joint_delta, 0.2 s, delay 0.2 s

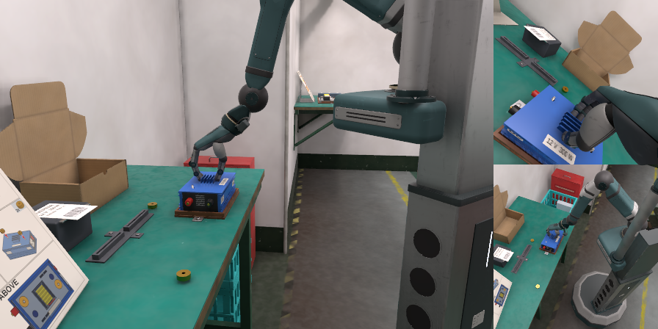R joints -52 44 121 -24 5, 356 414 79, -3 5 -100, 66 75 2, 29, tips 15 24 124, 20 68 125, 4 69 125. Torso joints 719. Base. Camera -556 841 376, 83 -50 -26, -52 -86 -1

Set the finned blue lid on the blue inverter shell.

R499499505497501485t502515497i500489497m500494498 B500500500
